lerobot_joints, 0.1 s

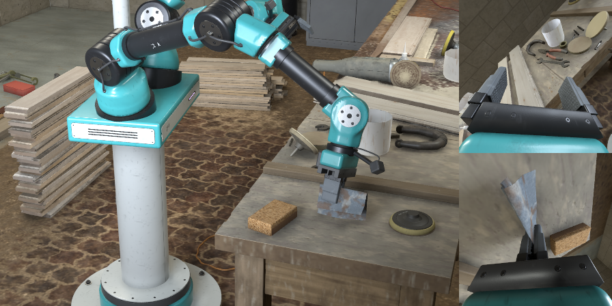R joints 23 53 65 -44 62 23, 680 -644 52, -14 -30 -94, -37 -87 33, 2. L joints -2 28 139 148 51 -52, 508 46 212, 77 -57 -28, -59 -49 -64, 94. Camera 777 -2198 846, -19 89 -41, 98 21 0
{"right_j1.pos": 23.1, "right_j2.pos": 53.4, "right_j3.pos": 65.0, "right_j4.pos": -43.8, "right_j5.pos": 62.3, "right_j6.pos": 23.0, "right_grip.pos": 2, "left_j1.pos": -2.0, "left_j2.pos": 28.2, "left_j3.pos": 138.6, "left_j4.pos": 148.1, "left_j5.pos": 51.3, "left_j6.pos": -52.3, "left_grip.pos": 100}

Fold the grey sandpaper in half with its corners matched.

{"right_j1.pos": 22.5, "right_j2.pos": 54.2, "right_j3.pos": 66.9, "right_j4.pos": -53.7, "right_j5.pos": 65.8, "right_j6.pos": 30.6, "right_grip.pos": 0, "left_j1.pos": -2.0, "left_j2.pos": 28.2, "left_j3.pos": 138.6, "left_j4.pos": 148.1, "left_j5.pos": 51.3, "left_j6.pos": -52.3, "left_grip.pos": 100}
